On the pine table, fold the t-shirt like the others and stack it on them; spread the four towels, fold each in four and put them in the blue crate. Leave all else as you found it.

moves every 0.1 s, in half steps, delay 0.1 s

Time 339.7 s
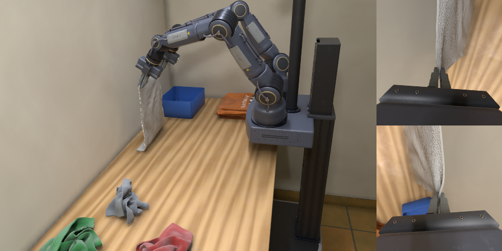C525 R459626678453587513416451523005e560551684 L442626618453587513584549477005e532550570

R562548485496500488500 L561548482496500488500
R562546485496500488500 L563546483496500488500
R562546485498500489500 L563548483496500488500
R562546485498500489500 L560546484498500489500
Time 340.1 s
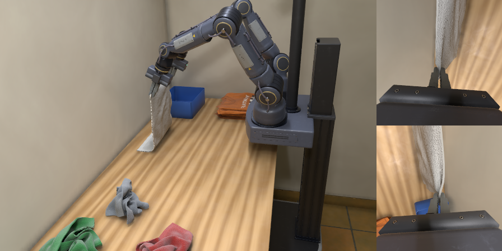C525 R470635676459591511413458524005e563549684 L453635615459591511587542476005e535548567

R562548485498500489500 L560548484497500491500
R560548484497500491500 L560546484497500491500
R560548484497500491500 L562548485497500491500
R560548484498500489500 L560550484498500489500
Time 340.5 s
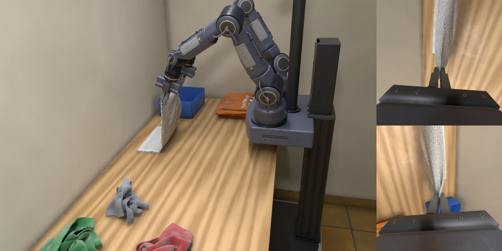C525 R482645672465593509410464525005e565547684 L465645611465593510590536475005e538547566

R559550486498500489500e499500487 L559550486498500489500
R559552486498500489500 L557550485498500489500
R556552486497500491500 L555552485497500491500
R555552485498500492500 L555554485497500491500
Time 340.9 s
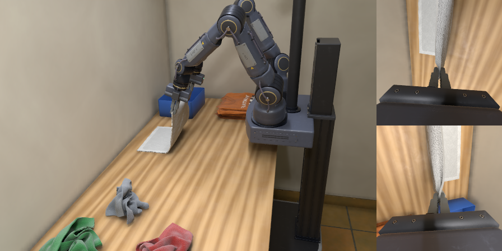C525 R493656669473596508408471526004e565547681 L476656608472596508592529474005e537547566

R554554487498500492500 L555554488497500491500
R554556487498500492500 L554554487498500492500
R553556489497500493500 L552556486497500493500
R551556487497500493500 L552558486497500493500
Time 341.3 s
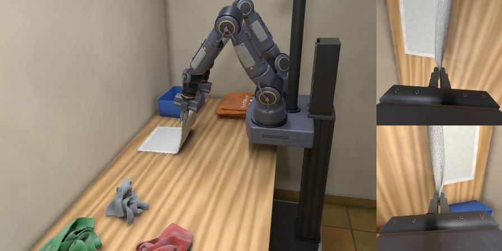C525 R504668666478597506406477526004e563549678 L487668605477597506594523474005e535548569

R551558487498500492500 L552558486498500492500
R551558487498500492500 L549558486498500492500
R551560487498500492500 L549558486497500493500
R548560488497500493500 L550558489497500493500
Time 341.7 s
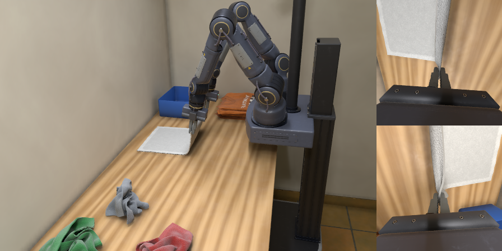C525 R514680663483598505405482526004e557553673 L497680602482598505595518474005e529551576

R548560488497500493500 L550560489497500493500
R547560490499500494500 L545562489497500493500
R545560489499500494500 L547562490498500492500
R545560489499500494500 L545560489498500492500
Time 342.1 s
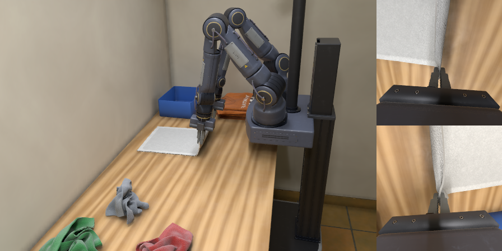C525 R524695660488599503404487527004e551559665 L507695600488599504596512473005e523557596

R540554490499500494500 L541554488
R533546493499500494500 L533546490498500496500
R525534495 L523534494
R519526496499500497500 L518526495
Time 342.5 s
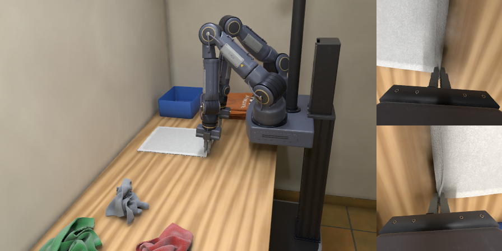C525 R529703659491600503404490527004e546567658 L512703598491600503596510473005e521569616

R511514498 L511514498498500499500
hold
hold
hold
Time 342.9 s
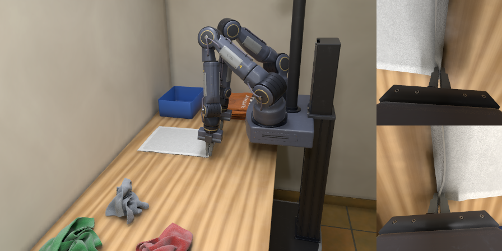C525 R531705658491600503404491527005e545568656 L514705598491600502596509473005e520571619

R503500499499500497504 L504498498499500497510
R504500500498500496510 L506498499499500494500
R507498500498500496500 L506498499
R508498498498500496508 L508498498499500497517
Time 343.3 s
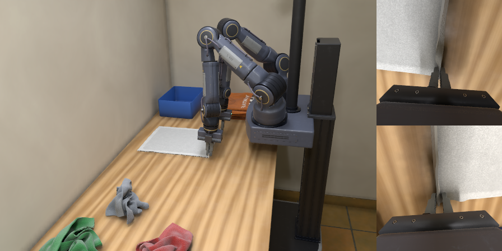C525 R531705659493600502404493527015e544568659 L514705598493600502596507473015e519570615

R509496497 L511498498499500497500
R511498498501500498507 L513498499499500497508
R514498497 L514498497
R517498496500500500506 L517498496500500500505
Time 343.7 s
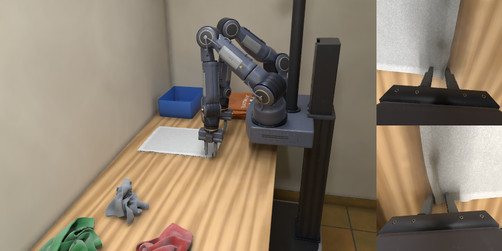C525 R533704658495600502404495527029e544568659 L516704597495600501596505473030e519570614

R518496495498500499500 L519496496
R519492496498500496500 L521492497499500497500
R519486496497500493500 L522486495498500492500
R517482496498500492500 L518482495498500492500
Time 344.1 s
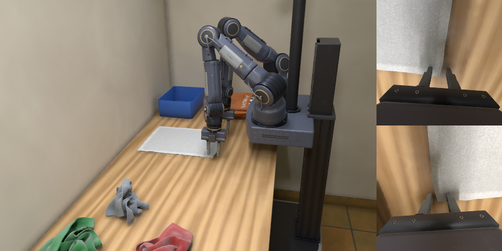C525 R537703657497600501404497527035e545566660 L520703596498600501596502473035e520568613

R510486495 L509486497
hold
L502498501
hold
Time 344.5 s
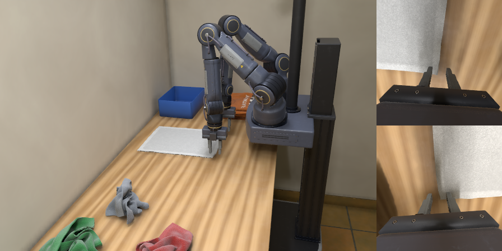C525 R538701656500600500404500527035e546565663 L521701596500600500596501473035e520565608

R502496501 L500496500
R499482502 L499482502498500499500
R493464503 L495466504
R482450505 L482452505500500500500
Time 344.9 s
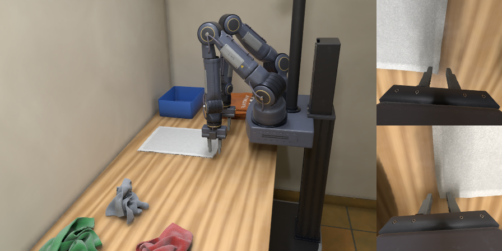C525 R537698657500600500404500527035e548562666 L520698596500600500596500473035e520561599

R471446508 L470446507
R448450514 L447448511
R427460522 L430458519
R413472528 L419470526
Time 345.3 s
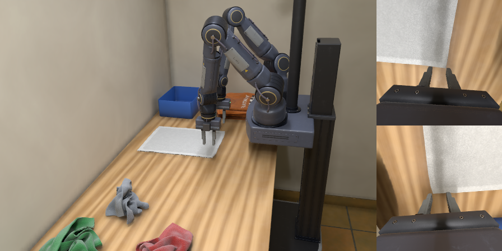C525 R527688659500600500404500527035e552557678 L510688598500600500596500473035e523557572

R409478527 L412478526
R410484525 L412484526
R408486524 L409486527
R407490526 L408490529
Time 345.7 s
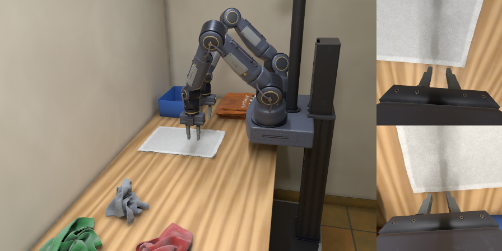C525 R508684665500600500404500527035e548562686 L491684604500600500596500473035e519561568

R410492525e470536514 L407494526
R416498527500502500500e469540511 L409496527500502500500
R419500529498504499500e466546512 L411500531498504499500
R424506537498506496500 L412506536499506497500
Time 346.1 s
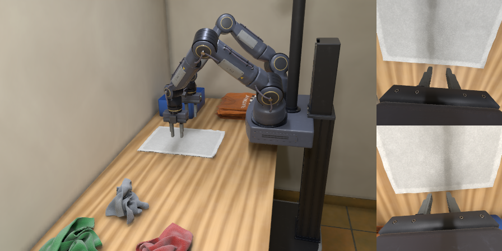C525 R490684670501600500404501528035e542570689 L472684610501600500596499472035e511570571

R427508543498508496500 L414508545499508497500
R434514548499508497500 L418512547498508496500
R439516551499506497500 L423516553498508496500
R444520554499506497500 L427520555499506497500
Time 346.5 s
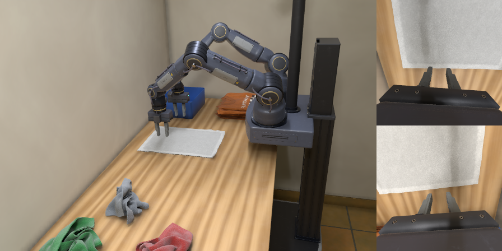C525 R474687681505600498406505534035e535581693 L453687621505600498594494466035e502583579

R446524558499506497500 L428524556498506499500
R456524550499506497500 L436524552498506499500
R463524547499506497500 L444522547
R473518535498504499500 L460516533500502500500
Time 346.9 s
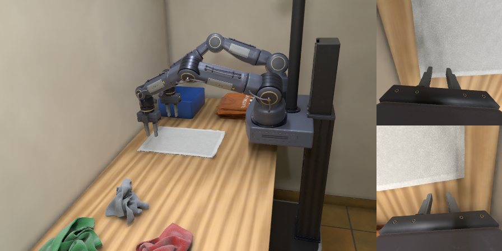C525 R465692691507600498407507537035e530595696 L441692630507600497593492463035e497600592

R481514526 L472512525500502500500
R491506513500502500500 L486508515
R498502506 L494502506
hold
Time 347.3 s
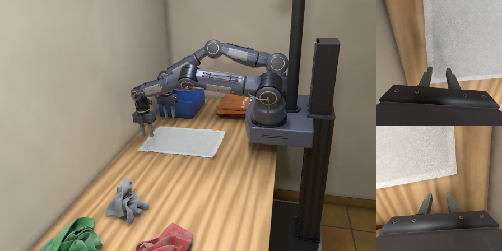C525 R462694694508600497408508538035e529600697 L437694634508600497592492462035e496608598

hold
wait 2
B503500503
B512501513
B524503526
